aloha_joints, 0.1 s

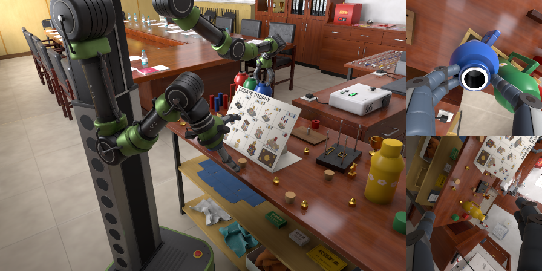R joints 5 -1 136 12 -112 -90, 459 -124 357, 25 76 -60, -29 65 70, 126, tips 0 -75 146, 12 74 147, -12 74 147. L joints 67 47 44 -39 -98 -82, 270 830 223, 0 0 -100, -98 21 0, 47, tips 0 33 146, 12 -31 147, -12 -31 147. Torso joints 723. Base. Camera 729 -831 776, -41 79 -46, 90 44 -5
[1.161, 0.828, 0.761, -0.688, -1.707, -1.430, 0.37, 0.000, 0.033, 0.146, 0.012, -0.031, 0.147, -0.012, -0.031, 0.147, 0.093, -0.024, 2.365, 0.214, -1.954, -1.569, 1.00, 0.000, -0.075, 0.146, 0.012, 0.074, 0.147, -0.012, 0.074, 0.147, 0.723, 0.000, 0.000, 0.000]

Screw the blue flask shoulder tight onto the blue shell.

[1.161, 0.834, 0.749, -0.687, -1.708, -1.420, 0.35, 0.000, 0.031, 0.146, 0.012, -0.030, 0.147, -0.012, -0.030, 0.147, 0.093, -0.024, 2.365, 0.214, -1.954, -1.569, 1.00, 0.000, -0.075, 0.146, 0.012, 0.074, 0.147, -0.012, 0.074, 0.147, 0.723, 0.000, 0.000, 0.000]
